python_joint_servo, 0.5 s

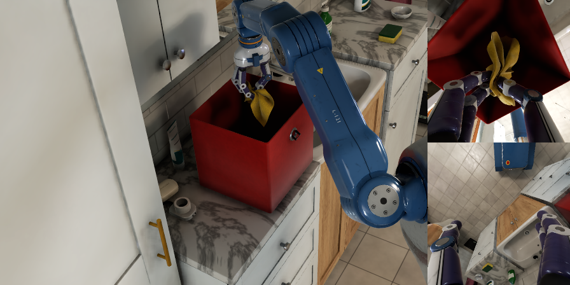R joints 161 0 85 0 -75 -90, 547 -225 382, 0 0 -100, 0 100 0, 126, tips 0 -75 146, 12 74 147, -12 74 147. L joints 142 12 69 -10 -71 89, 628 324 296, 1 0 -100, 7 -100 0, 0, tips 0 4 144, 12 -15 143, -12 -7 149. Torso joints 777. Camera -574 575 1126, 77 -8 -63, -18 -98 -10
right.servo_j([2.808, 0.000, 1.481, 0.000, -1.311, -1.571])
right.gripper.move(0.126)
right.move_thumb(0.000, -0.075, 0.146)
right.move_index(0.012, 0.074, 0.147)
right.move_middle(-0.012, 0.074, 0.147)
left.servo_j([2.475, 0.216, 1.196, -0.171, -1.244, 1.562])
left.gripper.move(0.000)
left.move_thumb(0.000, 0.004, 0.144)
left.move_index(0.012, -0.015, 0.143)
left.move_middle(-0.012, -0.007, 0.149)
torso.move(0.777)

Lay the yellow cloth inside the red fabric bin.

right.servo_j([2.807, -0.001, 1.479, 0.000, -1.312, -1.571])
left.servo_j([2.458, 0.232, 1.362, -0.210, -1.037, 1.600])
left.move_thumb(0.000, -0.023, 0.126)
left.move_index(0.012, -0.007, 0.140)
left.move_middle(-0.012, 0.023, 0.132)
